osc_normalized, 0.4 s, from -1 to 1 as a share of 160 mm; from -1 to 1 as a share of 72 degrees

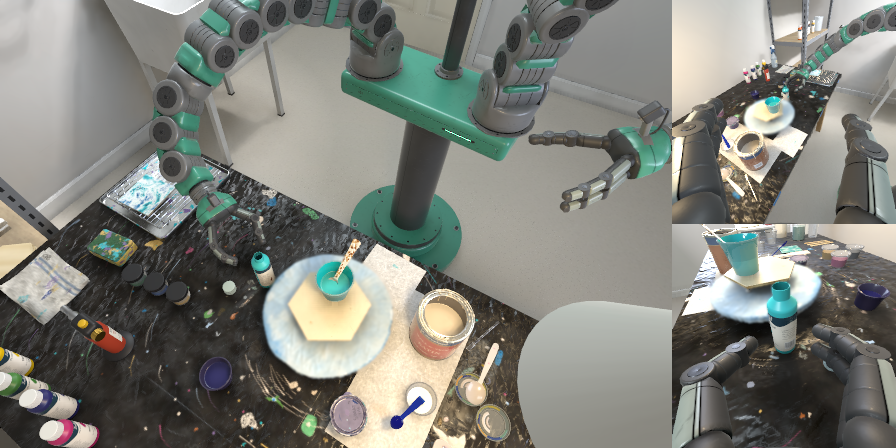R 790 -78 842, 17 89 -42, 98 -19 0, 60, tips 0 -38 145, 12 39 146, -12 39 146. L 484 387 1137, 59 -76 -29, -81 -58 -13, 126, tips 0 75 145, 12 -74 147, -12 -74 147. Camera 1022 360 1592, -45 -34 -83, -59 81 -1

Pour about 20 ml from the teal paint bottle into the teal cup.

[0.036, 0.200, -0.119, 0.000, 0.000, 0.000, 0.17, 0.000, 0.007, -0.003, 0.000, -0.025, 0.000, 0.000, -0.025, 0.000, 0.000, 0.000, 0.000, 0.000, 0.000, 0.000, -1.00, 0.000, 0.000, 0.000, 0.000, 0.000, 0.000, 0.000, 0.000, 0.000]
